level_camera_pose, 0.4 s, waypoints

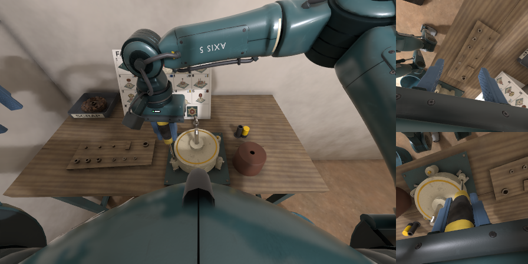R -85 304 244, 1 100 -2, -100 1 6, 29. L -389 193 206, 0 100 1, -33 -1 94, 62. Base. Head 0 50. Camera 491, 0 77 64, 100 0 0
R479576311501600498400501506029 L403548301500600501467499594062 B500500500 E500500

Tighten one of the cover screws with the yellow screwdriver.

R479577311499600498438501578000 L403548302
